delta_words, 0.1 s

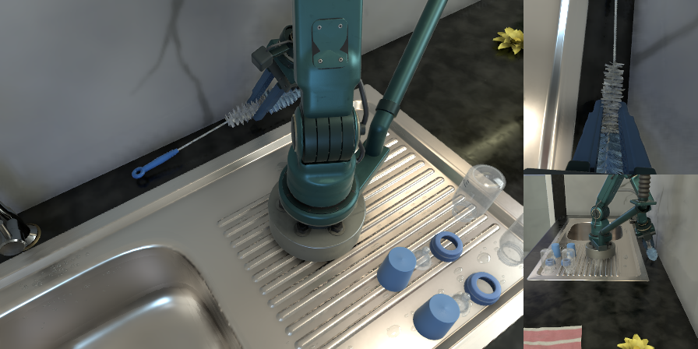R -37 504 545, -48 87 7, -49 -34 80, 18. Camera 546, -4 79 61, 100 5 0

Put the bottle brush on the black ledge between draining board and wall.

R left 1 down 7 away 2 tipaway 0 close 18
